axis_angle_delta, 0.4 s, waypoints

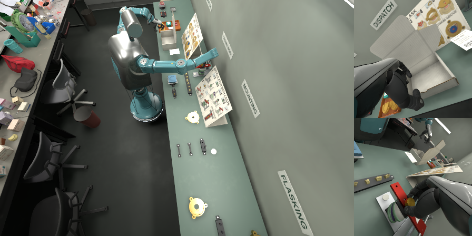R 586 -377 134, 0 0 -100, 7 100 0, 20, tips 15 28 124, 24 63 126, 6 64 126. L 462 238 172, 1 0 -100, -99 17 -1, 24, tips 16 -20 106, 16 -74 107, 6 -43 74. Base. Camera -143 -1184 1168, 20 39 -90, 85 -52 -3

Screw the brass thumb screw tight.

right position: -0.1 -0.1 0.0; rotation: -0.06 0.04 -1.00 4.0; gripper: 0.4; thumb: 0.1 1.9 -0.5; index: -0.2 -1.0 -0.3; middle: 0.0 -0.9 -0.3
left position: 0.0 0.0 0.0; rotation: -0.18 0.14 0.97 0.9; gripper: 2.4; thumb: 0.0 0.0 0.0; index: 0.0 0.0 0.0; middle: 0.0 0.0 0.0
base: 0.0 -0.1 0.0
